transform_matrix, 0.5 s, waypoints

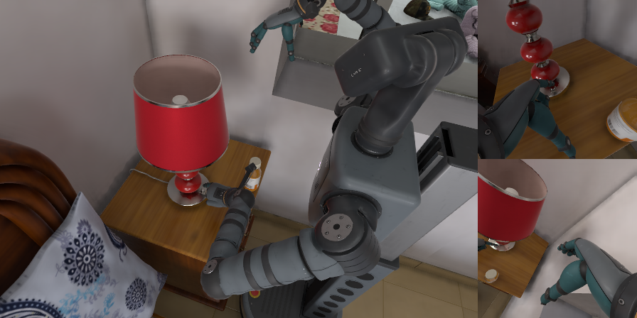R 325 -333 484, 0 0 -100, 100 0 0, 96, tips 15 -12 123, 21 106 124, 4 106 125, -13 107 122, -28 104 102. L 373 -87 56, -5 -42 -91, -100 7 2, 93, tips 14 27 116, 23 -121 117, 5 -40 64, -10 -38 59, -21 -37 55. Camera 205 457 929, 15 -63 -76, -95 -31 7
right matrix: 0.000 1.000 -0.002 0.325 1.000 0.000 0.002 -0.333 0.002 -0.002 -1.000 0.484; gripper: 0.096; thumb: 0.015 -0.012 0.123; index: 0.021 0.106 0.124; middle: 0.004 0.106 0.125; ring: -0.013 0.107 0.122; little: -0.028 0.104 0.102
left matrix: -0.055 -0.997 -0.047 0.373 -0.906 0.069 -0.417 -0.087 0.419 0.020 -0.908 0.056; gripper: 0.093; thumb: 0.014 0.027 0.116; index: 0.023 -0.121 0.117; middle: 0.005 -0.040 0.064; ring: -0.010 -0.038 0.059; little: -0.021 -0.037 0.055

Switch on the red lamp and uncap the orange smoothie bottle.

right matrix: 0.000 1.000 -0.001 0.325 1.000 0.000 0.001 -0.334 0.001 -0.001 -1.000 0.484
left matrix: -0.055 -0.997 -0.047 0.375 -0.906 0.069 -0.417 -0.086 0.419 0.019 -0.908 0.048; gripper: 0.092; thumb: 0.013 0.028 0.116; index: 0.023 -0.121 0.118; ring: -0.010 -0.037 0.059; little: -0.021 -0.038 0.055
